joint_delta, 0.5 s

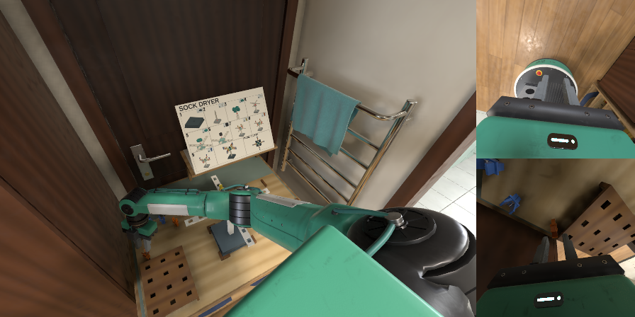R joints 49 8 -65 58 62 -80 97, 619 7 901, -15 22 -96, -82 -58 0, 28. L joints -50 -4 27 99 -157 53 -123, 5 402 704, 0 0 -100, 100 3 0, 30. Torso joints 859. Base. Head -38 42. Camera 119 -51 1657, 59 -46 -66, -61 -79 0

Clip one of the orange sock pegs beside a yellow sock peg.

R500502501501500500500500 B500500500 E500500
